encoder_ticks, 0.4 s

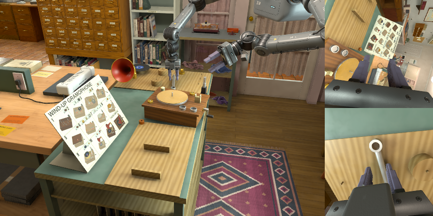R joints 71 27 -112 62 -58 2 61, 519 -247 77, -7 3 -100, 92 -39 -7, 35. L joints 41 69 -80 132 25 -60 -29, 506 256 344, 88 2 -47, 47 -7 88, 43. Torso joints 654. Base. Camera 1021 1378 798, -22 -85 -49, -97 26 -1
2856,2354,779,2749,1390,2073,2737,35,2510,2829,1140,3546,2330,1360,1714,43,654,0,0,2048

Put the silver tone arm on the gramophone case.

2861,2385,764,2806,1428,2016,2705,35,2509,2829,1139,3546,2333,1360,1712,43,654,0,0,2048
